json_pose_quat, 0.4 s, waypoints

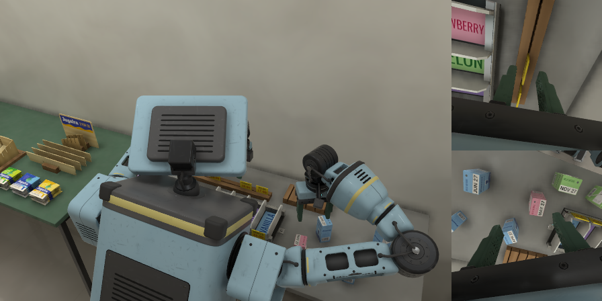R 330 -297 234, 0 0 -100, -51 86 0, 72. L 566 49 98, 0 0 -100, 100 -1 0, 30. Base. Camera -495 -457 1104, 70 38 -61, 44 -90 -5
{"right": {"position": [0.330, -0.297, 0.234], "rotation": [0.002, -0.264, 0.965, -0.002], "gripper": 0.072}, "left": {"position": [0.566, 0.049, 0.098], "rotation": [0.000, -0.710, -0.704, 0.000], "gripper": 0.030}, "base": [0.000, 0.000, 0.000]}

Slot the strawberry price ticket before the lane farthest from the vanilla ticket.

{"left": {"position": [0.567, 0.031, 0.058], "rotation": [0.001, -0.710, -0.704, 0.000], "gripper": 0.015}}
